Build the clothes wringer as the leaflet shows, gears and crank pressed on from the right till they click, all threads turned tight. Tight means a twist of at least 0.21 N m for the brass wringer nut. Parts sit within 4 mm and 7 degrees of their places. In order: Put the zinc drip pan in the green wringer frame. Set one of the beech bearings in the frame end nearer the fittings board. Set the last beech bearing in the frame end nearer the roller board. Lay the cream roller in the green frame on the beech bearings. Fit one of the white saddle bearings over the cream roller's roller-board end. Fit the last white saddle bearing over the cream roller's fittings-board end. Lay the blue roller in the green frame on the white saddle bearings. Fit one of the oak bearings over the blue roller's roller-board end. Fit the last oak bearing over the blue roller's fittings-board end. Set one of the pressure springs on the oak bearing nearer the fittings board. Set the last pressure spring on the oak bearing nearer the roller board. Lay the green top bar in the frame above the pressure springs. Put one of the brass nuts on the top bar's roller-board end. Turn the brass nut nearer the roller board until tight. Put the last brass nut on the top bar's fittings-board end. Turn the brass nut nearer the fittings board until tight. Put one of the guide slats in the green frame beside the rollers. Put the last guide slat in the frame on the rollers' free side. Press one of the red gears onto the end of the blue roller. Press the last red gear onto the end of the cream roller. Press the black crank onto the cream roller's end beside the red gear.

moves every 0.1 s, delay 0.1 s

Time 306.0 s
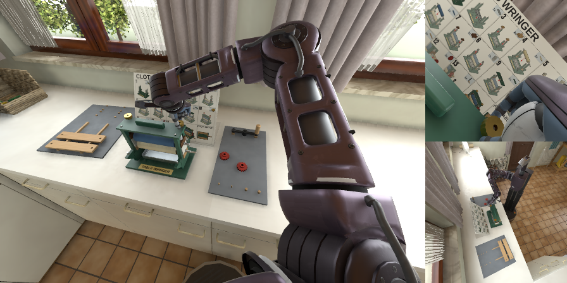C546 R470589359500600500524500597012t511522604i512555605m506536554r492533549l482533544e527520323 E472546

R500498498500509499500t500498500i500502500
R500499498499477500500t500496500i500503500r500500501e517496500
R500500498499453500500t500495500i500503500e544509507
R500500497500441500500e558525512
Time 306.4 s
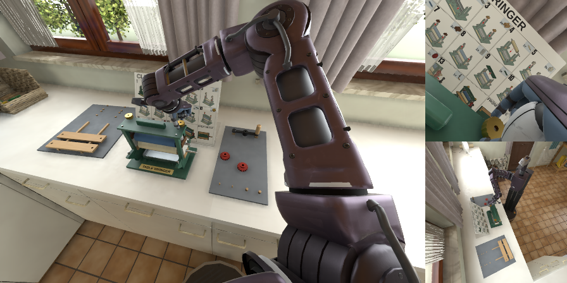C546 R470589359500600499506501600017t511518604i512559605m506537555r492533550l482533545e530518322 E472546

R500500498500440500500t501498500i500502500m500500503r500500502l500500501
R500500498500440500500m500500505r500500503l500500503
R499499498500442501500t501500500i500501500m500500505
R499498498500446501500m500500504l500500503
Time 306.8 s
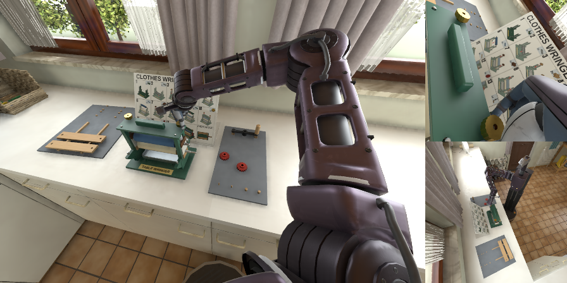C546 R470589358501600499433501574020t512516604i512561605m506536559r492533552l482533547e548528324 E472546

R499498499500449501500t500503500i500497500m500500503r499501503l500500503e516531505
R499499499500449501500t500505500i500494500e507544509
R500500499500447500500i500494500e496550511
R500500499500454501500t500501500i500494500r500500501
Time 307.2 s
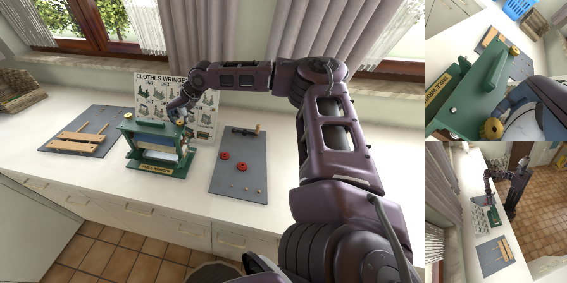C546 R469588358501600500403501524015t512519604i512557606m506536562r491534555l482533550e552537326 E472546

R499500499500470501500t501505499i501494498l500500499
R499500498501497500500t501513497i503486496m500500498r500500498l500500498
R499500498501526499500t501522494i503481493m500500497l501500498
R500499498501546499500t501517496i502487496r500500497l501500498
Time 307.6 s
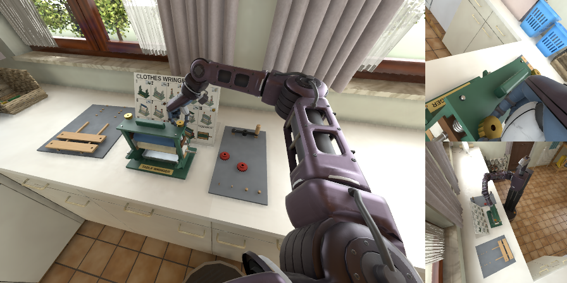C546 R470589358501600500400501504013t512519604i513554605m506536560r492534554l482533549e550546327 E472546

R500499499500553500500t501513497i501491497m500500497l501500498e512475493
R499499499500553501500t502514496i502488496r500500498
R498499499501555501500t503516496i502485495m500500497r500500498l500500498
R498499499501557500500t503519494i503482493r500500498
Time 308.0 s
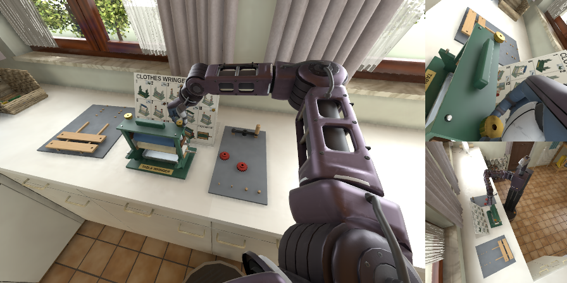C546 R470589359501600499421501561013t512521604i513555605m506536558r492534552l483533547e552539326 E472546

R498499499500559500500i503481493m500500497r500500498l500500498e466481502
R498499499500561500500r500500498e453467497
R499499499500562500500t504520494m500500498r500501498l500501498e441456490
R501499499501560499500t503515496i502485495e436457483
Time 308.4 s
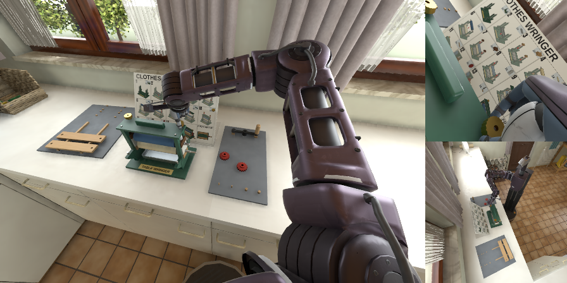C546 R469589359500600499497501600011t512522604i513555605m506536554r492534549l482533544e535526325 E472546

R501498499501544499500t501505499i501494499r500500501l501500500e450470484
R501498498501523499500t499499500i500501500m500500501l500499501
R501499498500492500500t499496500i500503500e503493497
R501499498500467500500t499495500i500504500
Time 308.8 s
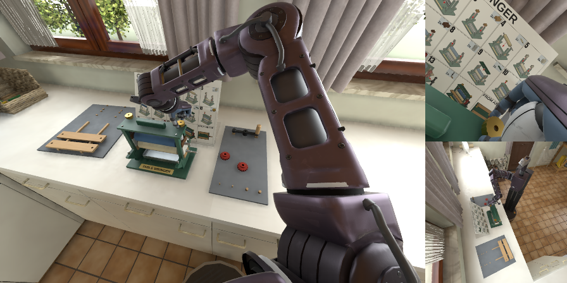C546 R470588359501600500532500595014t512520604i513557605m506536554r492534550l482533545e524518321 E472546

R500499497499452500500e545509507
R499499497499449500500t500498500e552524511
R499500498500448500500i500502500m500500503r500500502l501500501
R499500499500449500500m500500505r500500503
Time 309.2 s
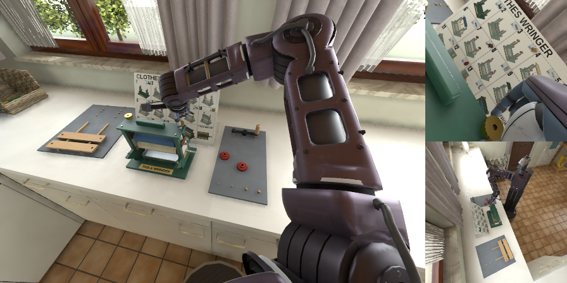C546 R469589359501600499467501595019t512517604i513560605m506536555r492534550l482533545e541524324 E472546

R499499498500449501500i499502500m499500505r500500503l500501503
R499499498500450501500m499500504r500501503l500500503
R500499498500451501500m500500503r500500502
R500499499500452501500r500500502e509532507
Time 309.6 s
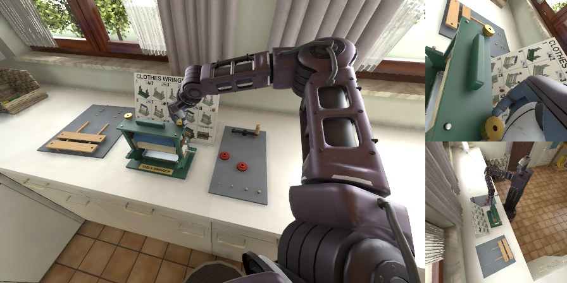C546 R469588358501600500416501554020t512517604i513562605m505536561r492534554l482533548e551531325 E472546

R499499499500464501500l500500502
R499500499500480501500
R499500498501494500500
Rt501500501
